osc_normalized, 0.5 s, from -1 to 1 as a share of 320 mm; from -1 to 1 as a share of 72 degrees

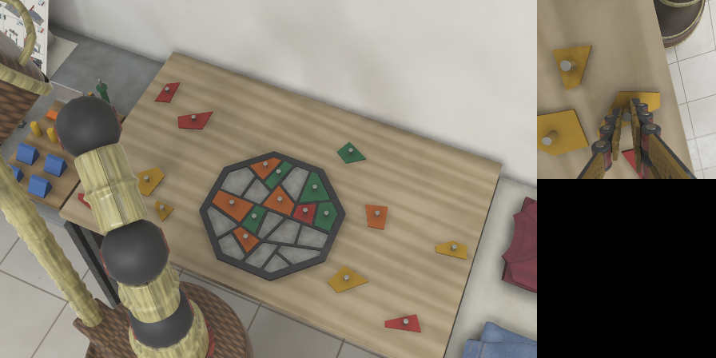R 258 392 29, 0 0 -100, -100 5 0, 11. Base. Camera -194 -434 1550, 42 32 -85, 59 -81 -1

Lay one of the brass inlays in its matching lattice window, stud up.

[0.014, -0.034, 0.092, -0.002, 0.001, -0.028, 1.00, 0.000, 0.000, 0.000]
